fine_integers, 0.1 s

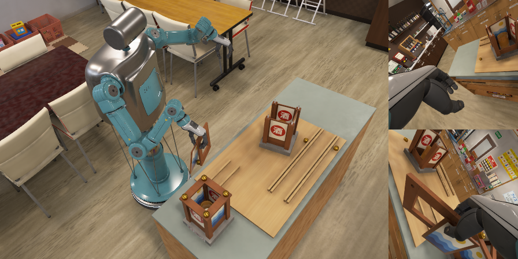R 470 -239 1042, 0 -18 -98, 100 1 0, 14, tips 16 33 124, 21 61 125, 4 62 124. L 440 341 1150, 0 0 -100, -92 -39 0, 30, tips 15 -25 125, 21 -69 126, 4 -69 126. Base. Camera 846 -1062 2101, -29 62 -73, 94 33 -10
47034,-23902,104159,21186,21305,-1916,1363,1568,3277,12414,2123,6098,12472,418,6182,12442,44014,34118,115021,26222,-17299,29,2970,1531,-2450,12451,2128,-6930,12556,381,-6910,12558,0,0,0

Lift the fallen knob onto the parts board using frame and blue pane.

47004,-23939,104216,21190,21307,-1903,53,1830,5577,11512,2024,4438,11789,476,5422,12191,43994,34071,115034,26224,-17304,33,2963,1543,-2428,12454,2123,-6899,12575,380,-6905,12561,342,292,-52
